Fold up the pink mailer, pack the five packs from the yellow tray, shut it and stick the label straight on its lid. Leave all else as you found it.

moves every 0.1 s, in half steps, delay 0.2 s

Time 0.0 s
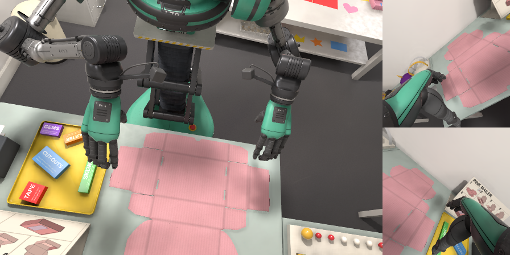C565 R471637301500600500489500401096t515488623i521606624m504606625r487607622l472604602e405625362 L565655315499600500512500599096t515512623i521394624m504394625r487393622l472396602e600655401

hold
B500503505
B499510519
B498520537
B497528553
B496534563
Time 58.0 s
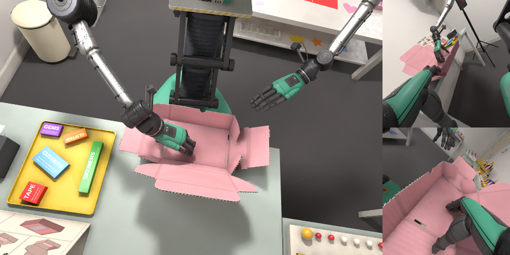C565 R506689322501600499599498488094t515490624i520599626m504600624r487605621l472603603e434615386 L588679363476596486583528548096t515537607i521370607m504370608r488370605l469375584e659590434

hold
hold
hold
R498500502502506504500t500507502i500497500m500501501r500490500l500493504 L494498498500498500500t500496503i500505504m500504503r500504503l501504505
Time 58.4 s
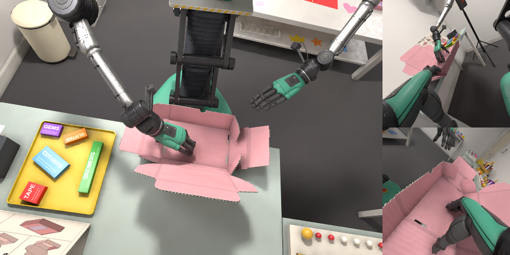C565 R506689322502600499599498488094t515490624i520599626m504600624r487605621l472603603e435614387 L588679363476596486583528548096t515537607i521370607m504370608r488370605l469375584e658589434

R498488500502512504500t500522504i500490501m500497501 L486496498498496502500t500490508i500510509m500509508r500509508l502509509
R498470498502516504500t501539502i500481501m500491501 L478494498498496504500t500488509i500513510m500511510r500512510l502511511
R498450498500514502500t502548496i500478499m500487500 L474492500496494504500t500490507i500513509m500512509r500512509l501510509
R496426500500510500500t502536494i500484498r500499500 L470490501496494504500t500493504i500514509m500513508r500513508l501509507
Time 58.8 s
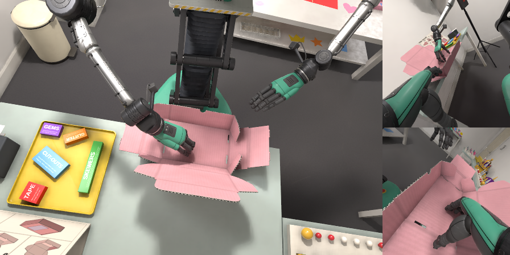C565 R506688323500600500599500483075t515503627i520589628m504598625r487596621l472597606e434614387 L586679363475596485582529549096t515531612i521376613m504376613r488375610l471382591e658589433

R496410506t499489500i501520497m500499500r500497500 L464488501496492504500t500496503i500512507m500513507r500512507l500510508
R498414522500510498500t498497501i501520498m500497500r500492500l501495502 L464490499496492506500t500496502i500513505m500512505r500512505l500510507
R503438544498518494500i501510498m500492500r500487500l501491503e455466533 L464490499494492506500t500496503i500515503m500512503r500511502l500509506
R505466566496528492500i500493499m500488500r500487500l500491502 L464490499494492506500t500493504i500510501m500511501r500511501l501508504
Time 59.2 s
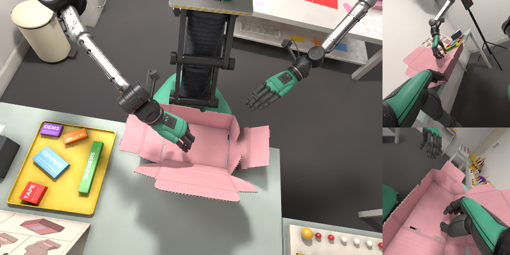C565 R505672323500600499597500477040t516532625i521585627m504589626r487594621l472596607e428608388 L580677363473595482579532553096t515521618i521393624m504391624r488391620l472394601e658590433

R505484580494534490500t500504499i500488500m500488500r500488500l500490501 L462488499496492506500t500492504i500509500m500512500r500512500l501507504
R508498590496536488500i500488500m500488500r500488500l500488500 L462490499496492506500t500490504i500511500m500511500r500512500l500508503
R508498588496536486500i500488500m500488500r500488500l500488500 L462488499496490506500t500487503i500511500m500512500r500511500l500508503
R510498586496536488500i500488500m500487500r500488500l500489500 L462488499496490506500t500490501i500511500m500512500r500512500l500510502
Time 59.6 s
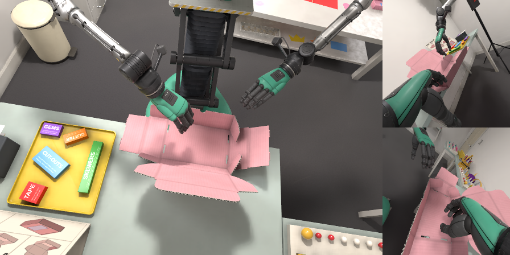C565 R507666337505600495590493457027t515537625i521582625m504576626r487578621l473583609e418603398 L572675362471593477574537556091t515513623i521408626m504406625r488406622l472404607e658592431

R510498582494536488500i500488500m500487500r500488500l500489500 L464490499496492504500t500490500i500511500m500512500r500512500l500510500
R509500566490534486500i500488500m500494500r500489500l500488500 L462490499494492504500t500490500i500512500m500512500r500512500
R507504548486530486500t500502499m500498499r500495500l500491500 L462488499494492506500t500489500i500512500m500512500r500512500l499504498e490532504
R507506532484526486500t502520492i499491497m500495497r500497500l500493500 L462488499496492506500t500488500i500513500m500513500r500512500l499506499e488536508
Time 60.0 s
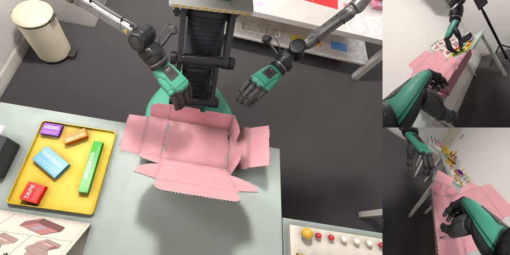C565 R509665354512599489575483436011t515537624i521566626m504560626r487562622l472568609e412602412 L565673362469591472569541559063t515500624i521423626m504421626r488421622l473420611e657594428

R506508524482524488500t500499500i500497500m500498500l500498500 L464490499496492506500t500489500i500513500m500513500r500512500l500511500e488534506
R508510522482524488500t500501499i500497499m500499500l500498500 L464490497496492506500t500489500i500507500m500512500r500512500l500512500e486534504
R506510522482524486500t502511495i500490497m500497499 L466490499496492506500t500488500i500507500m500506500r500506500l500512500
R508508522482524486500t500494502i500499501m500500501 L468490499496492504500t500487500m500504500r500504500l500505500
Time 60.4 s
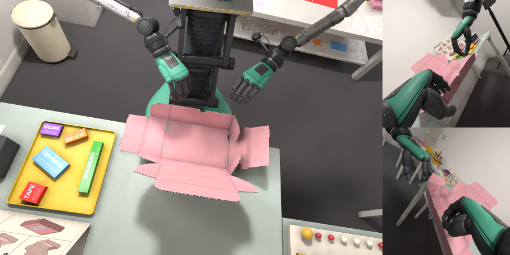C565 R510666360518595475560469426000t515544622i521559625m504557625r487558622l472560609e411606423 L557671361467589468564546562033t515486625i521438626m504437626r488436622l472429609e655601428

R506508522482522488500t500501500i500499500m500499500 L472492501496494504500t500487500l500505500
R506508518484520490500t502512495i499491497m500496499 L480492498496496502500t500487499i500501499l500503500
R504506514488516492500t500494501i500501500m500501500 L486496500498496502500t500489497i500506497m500503498l500503500
R504504506492510494500t500492503 Lt500498500i501500500m500500499
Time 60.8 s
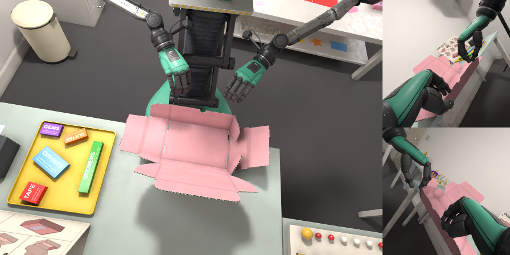C565 R512667364522589460544455422000t515543622i521555625m504556625r487558622l472559609e414613434 L551669361466587464559549564013t515471625i521443626m504443626r488442622l472438609e652607429

Lt500498499i500501500m500501499
R500500500 Lt501485495i499506498m500504499
Rt500499500 Lt503471487i499515493m500508497
R500502500 L500502500t503474488
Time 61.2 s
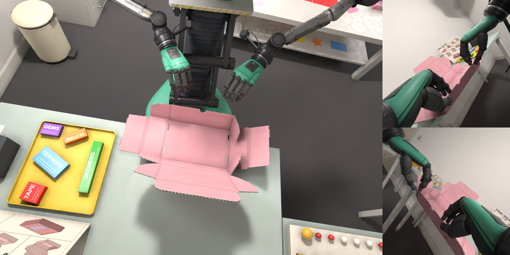C565 R513668365522586455537450422004t515537625i521557625m504557625r487558622l472559609e417617439 L549668361466587463558550564004t515464623i521445625m504444625r488442622l472440609e651609429

R500522500500498502500 L500522498t500508503i500497501m500496502
R498544498 L500544498t500510504i500496501m500494502
R498560498 L500560496
R498564494 L502562492i500498501
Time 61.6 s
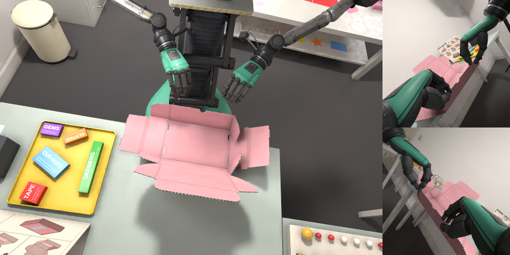C565 R513671365521587455538450422005t515537624i521557625m504557625r487558622l472559609e417617439 L549671361466587463558550564000t515456622i522446625m504447624r488442622l472440609e650610430

R498552484e516520494 L500550482
R495534470e510516484 L497532470i499500500
R495516460 L497516460
R497508458 L499508458
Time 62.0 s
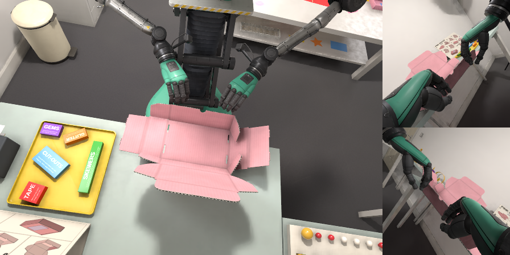C565 R512682362522587455538450422005t515537624i521557625m504557625r487558622l472559609e421622441 L549682358466586463558550564005t515463624i521443626m504443625r488442622l472440609e645618433

R501500458 L501500458
R505498458 L503498460
R505498460 L505498460
R503500460 L505498460
